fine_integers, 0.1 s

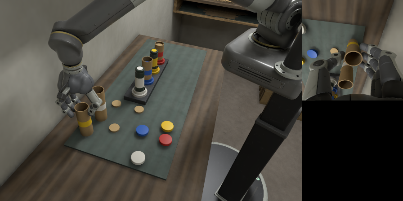R 448 588 139, 0 0 -100, 90 44 0, 46, tips 0 -34 175, 30 29 178, 0 35 178, -30 29 177. Base. Camera -109 875 720, 47 -58 -67, -75 -67 5
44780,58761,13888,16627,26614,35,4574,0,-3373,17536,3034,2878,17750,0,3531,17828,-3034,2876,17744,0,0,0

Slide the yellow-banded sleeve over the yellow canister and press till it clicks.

44785,58793,14659,16631,26617,8,2992,0,-1873,17136,3034,2278,17550,0,2231,17528,-3034,2376,17544,13,0,3
